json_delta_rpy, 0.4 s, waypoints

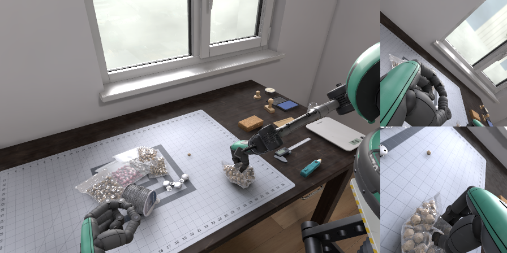R 347 -305 46, -1 -1 -100, 71 -70 0, 2, tips 16 27 124, 21 43 123, 4 45 124, -12 47 122, -28 49 110. L 530 112 282, -41 -91 -9, -91 41 1, 0, tips 17 -40 105, 20 -51 107, 7 -44 68, -10 -41 60, -22 -40 55. Camera 340 384 679, 22 -80 -56, -97 -26 -1

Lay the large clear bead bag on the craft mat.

{"right": {"position": {"x": 4.5, "y": -4.2, "z": -3.9}, "rotation": {"roll": -0.1, "pitch": -0.1, "yaw": 0.0}, "grip": 0.00, "thumb": {"thumb_x": 0.4, "thumb_y": 5.8, "thumb_z": -1.2}, "index": {"index_x": -0.6, "index_y": -3.3, "index_z": -1.5}, "middle": {"middle_x": -0.3, "middle_y": -1.1, "middle_z": -0.2}, "ring": {"ring_x": -0.3, "ring_y": -0.1, "ring_z": -0.4}, "little": {"little_x": -0.2, "little_y": 0.4, "little_z": 0.0}}, "left": {"position": {"x": 0.1, "y": -0.1, "z": -0.1}, "thumb": {"thumb_x": 0.8, "thumb_y": -1.5, "thumb_z": -0.9}, "index": {"index_x": 0.3, "index_y": 2.7, "index_z": -1.2}, "middle": {"middle_x": 0.0, "middle_y": -0.2, "middle_z": -0.5}, "ring": {"ring_x": -0.1, "ring_y": -0.2, "ring_z": -0.6}, "little": {"little_x": 0.3, "little_y": 0.0, "little_z": 0.1}}}
